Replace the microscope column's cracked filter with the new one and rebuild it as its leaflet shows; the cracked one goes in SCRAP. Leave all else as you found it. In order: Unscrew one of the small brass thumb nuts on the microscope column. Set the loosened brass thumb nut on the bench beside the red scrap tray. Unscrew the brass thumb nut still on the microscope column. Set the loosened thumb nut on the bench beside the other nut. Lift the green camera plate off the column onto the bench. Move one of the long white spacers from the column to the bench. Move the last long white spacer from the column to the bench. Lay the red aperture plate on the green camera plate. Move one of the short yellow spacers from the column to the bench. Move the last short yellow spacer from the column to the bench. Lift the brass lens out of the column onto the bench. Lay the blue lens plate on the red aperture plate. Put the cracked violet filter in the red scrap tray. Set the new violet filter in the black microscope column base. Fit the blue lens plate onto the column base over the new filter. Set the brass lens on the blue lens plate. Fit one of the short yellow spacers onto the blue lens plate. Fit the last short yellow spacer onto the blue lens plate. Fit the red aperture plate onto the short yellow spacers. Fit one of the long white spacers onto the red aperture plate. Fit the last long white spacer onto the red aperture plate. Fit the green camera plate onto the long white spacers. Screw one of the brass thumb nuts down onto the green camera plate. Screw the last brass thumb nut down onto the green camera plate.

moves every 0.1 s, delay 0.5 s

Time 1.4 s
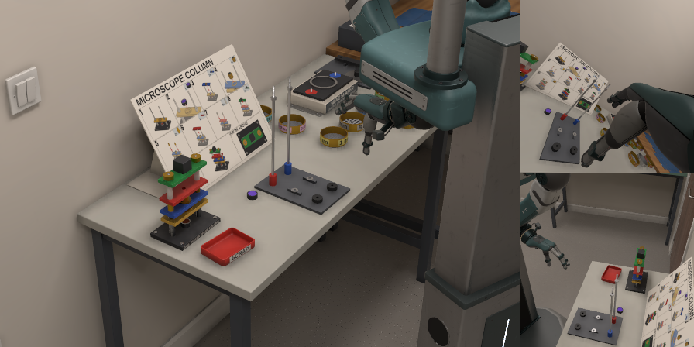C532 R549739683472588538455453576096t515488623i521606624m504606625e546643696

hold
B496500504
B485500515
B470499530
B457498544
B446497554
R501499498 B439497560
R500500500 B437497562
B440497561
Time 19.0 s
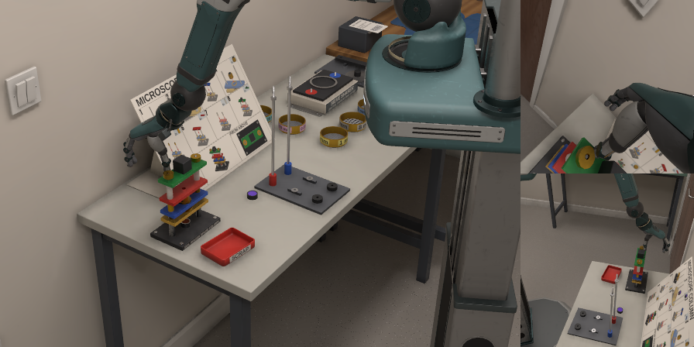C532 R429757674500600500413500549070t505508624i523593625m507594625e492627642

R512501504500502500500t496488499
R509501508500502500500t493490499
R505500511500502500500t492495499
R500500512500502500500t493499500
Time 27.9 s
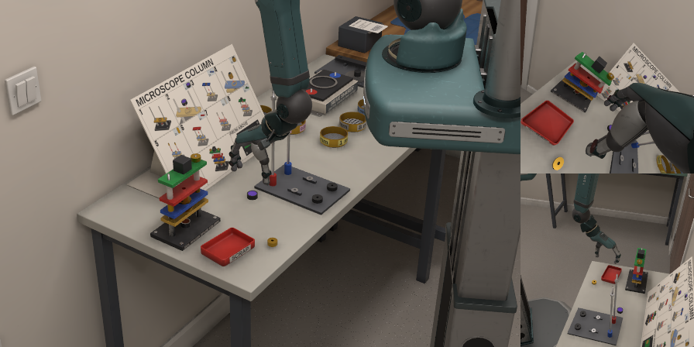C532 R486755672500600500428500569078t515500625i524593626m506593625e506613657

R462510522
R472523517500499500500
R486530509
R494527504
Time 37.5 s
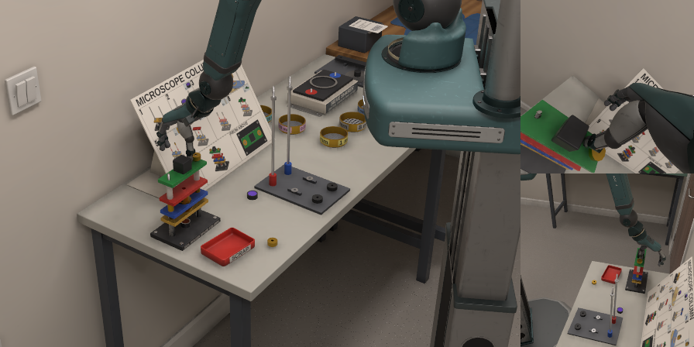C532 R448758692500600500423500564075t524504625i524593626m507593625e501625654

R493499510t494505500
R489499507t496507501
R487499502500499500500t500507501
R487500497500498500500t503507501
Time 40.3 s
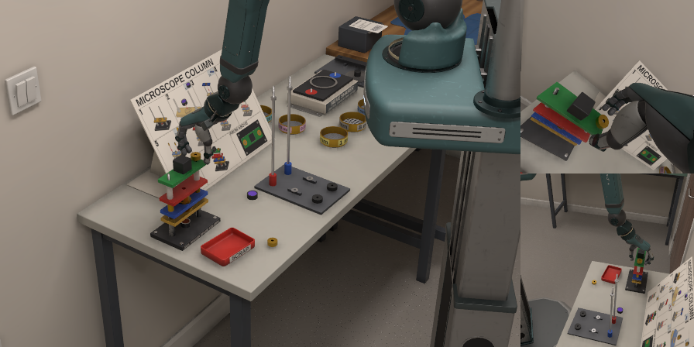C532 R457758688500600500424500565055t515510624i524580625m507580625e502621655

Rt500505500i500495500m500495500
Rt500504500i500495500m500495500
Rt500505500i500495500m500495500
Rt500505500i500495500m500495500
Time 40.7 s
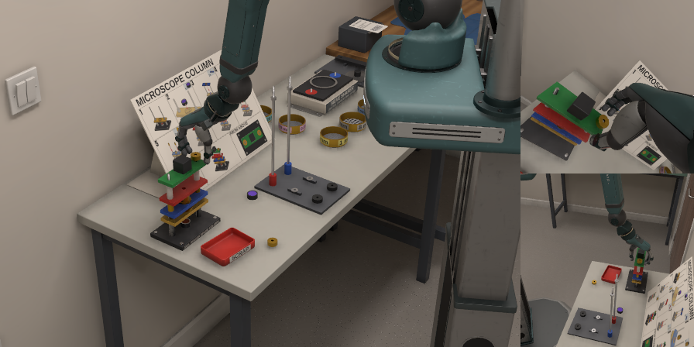C532 R457758688500600500424500565046t515515625i524576625m507576625e502621655

Rt500505500i500495500m500495500
Rt500506500i500495500m500495500
Rt500506500i500494500m500495500
Rt500506500i500494500m500495500
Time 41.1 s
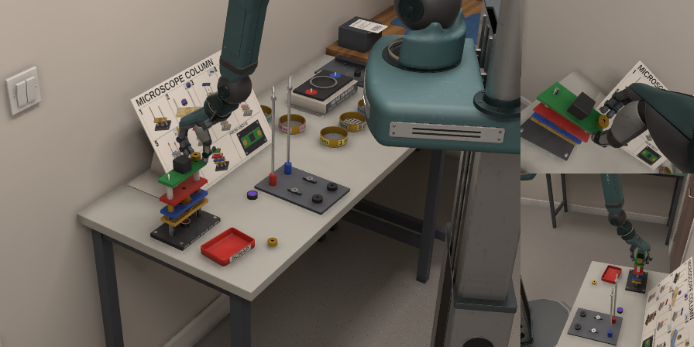C532 R457758688500600500424500565034t515520625i524570625m506570625e502621655

Rt500503500i500499500m500499500
Rt500505499i499498499m500498499
R501500499t501510497i499496498m500496498
Rt501513496i499493498m500494497
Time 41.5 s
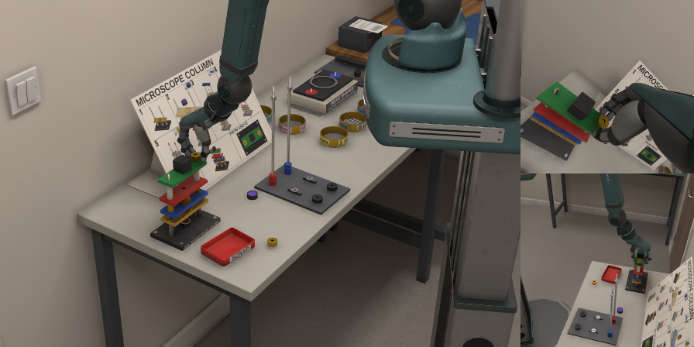C532 R457758688500600500424500565022t515527625i524564626m506564625e502621655

Ri499493498
Rt500510497
R500498500m499494498
R500489500
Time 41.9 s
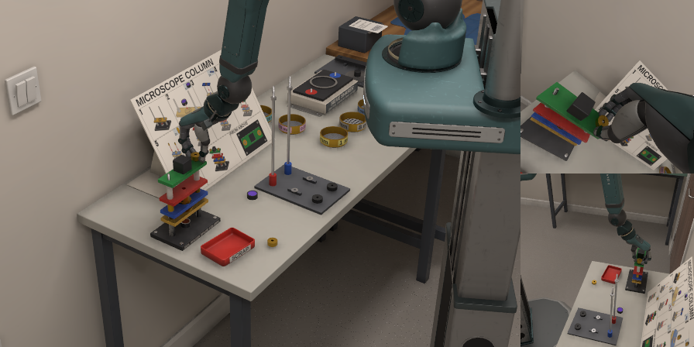C532 R457758688500600500424500565018t515529625i524563626m507562626e502621655

R501479500
R505473498
R511475496500501500500
R523491492500502500500
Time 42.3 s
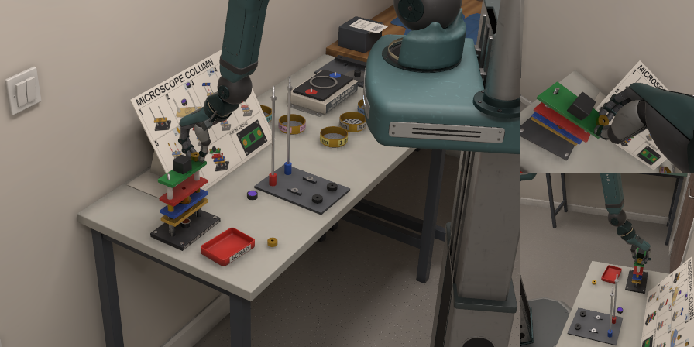C532 R457758688500600500424500565017t515530624i524562626m507562625e502621655

R536509488500503500500
R545523485500504500500
R548527484500505500500
R548528484500505500500
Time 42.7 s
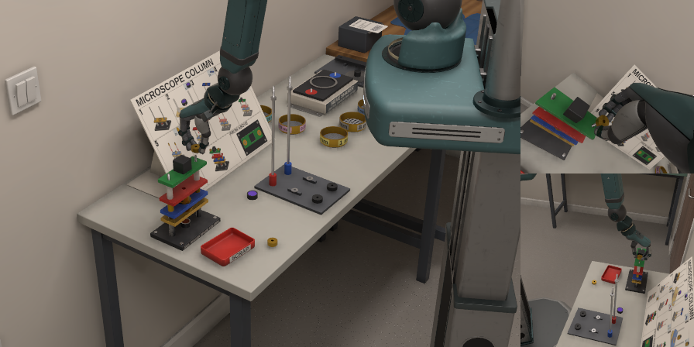C532 R459749687500600500424500565017t515529624i524562626m506562625e503611654

R548527483500505499500
R548527484500506499500
R548528484500507500500
R547530485500507500500
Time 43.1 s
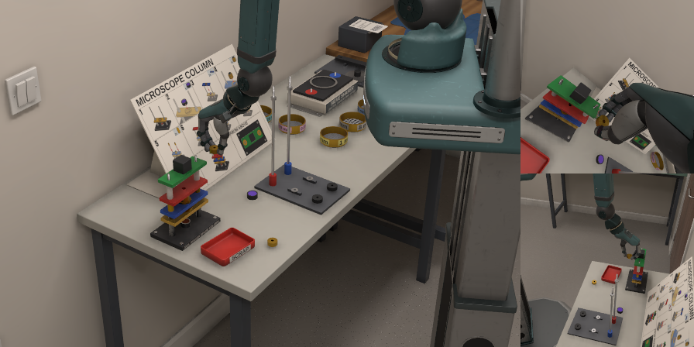C532 R473754682500600500427499569017t515529624i524562626m506562625e506615658

R545533485500507499500
R537540488500506499500
R528547491500505500500
R515551496
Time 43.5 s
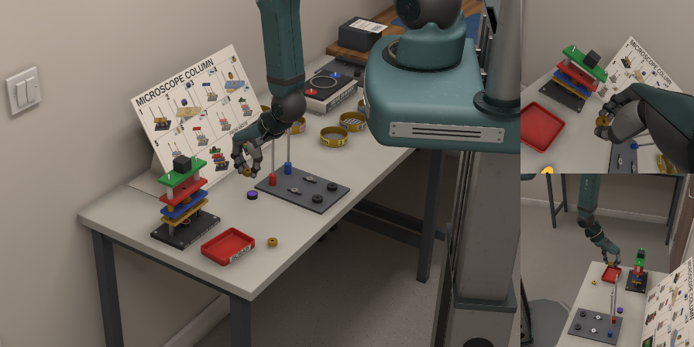C532 R495766674500600500434500575017t515529624i524562626m506562625e510626663

R507551498
R502541500
R501528500500500500500
R500514501
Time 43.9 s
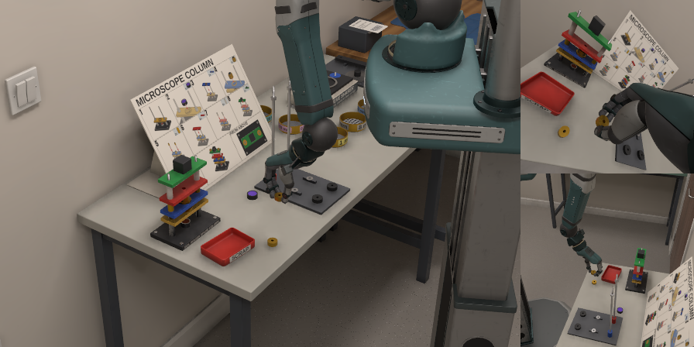C532 R509780669500600500440500580017t515529624i524562626m506562625e516645667

hold
hold
hold
R500499500t501506499i499497499m500497499
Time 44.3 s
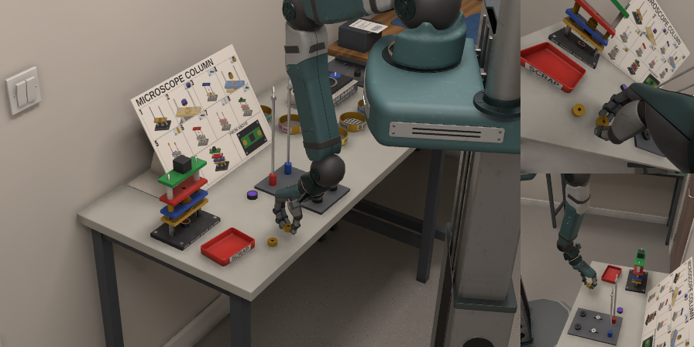C532 R512799668500600500441500581017t515529624i524562626m506562625e520661664

R500498500t500501500i500499500m500499500
Rt500498500i500502500m500502500
R500496500t500496500i500504500m500504500
R499487500t500492500i500511500m500510500
R497477501500499500500t500488500i500513500m500513500
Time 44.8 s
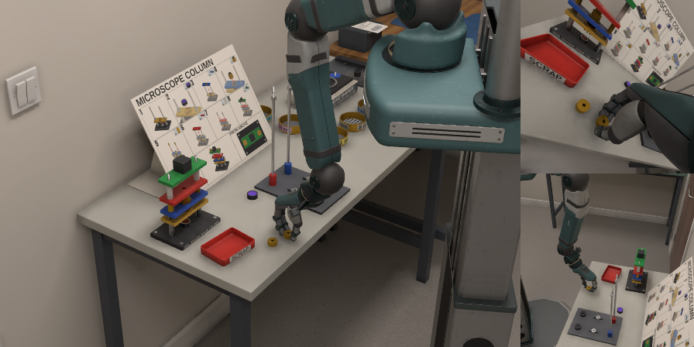C532 R512801668500600500441500581018t515529624i524562626m506562625e520663663

R487467502500497500500t500492500m500510500
R475460503500495500500t500496500i500504500
R465458505500493500500
R460461505500492500500
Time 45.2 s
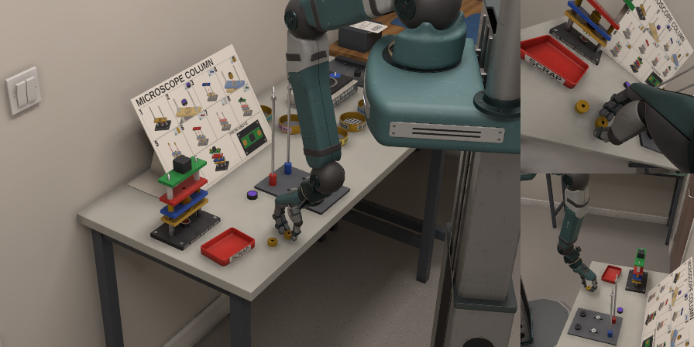C532 R512799668500600500441500581027t515525625i524567626m506566625e519660664

R458463505500492500500t500501500
R457462505500492500500
R457462505499493500500
R457463505499494500500
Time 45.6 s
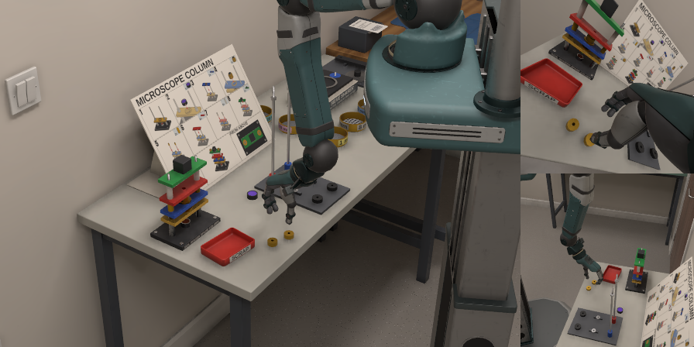C532 R501781670500600500435500576044t515517625i524576626m506576625e513645664

R458463505500494500500
R458463505500494500500
R457463505500495500500
R456464506500495500500
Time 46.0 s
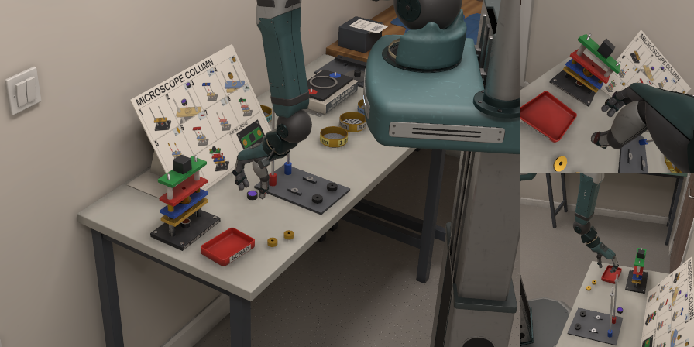C532 R486768672500600500428500569043t515518625i524576626m506576625e505627659

R456471505500495500500
R458481505500496500500
R467503504500497500500
R478523502
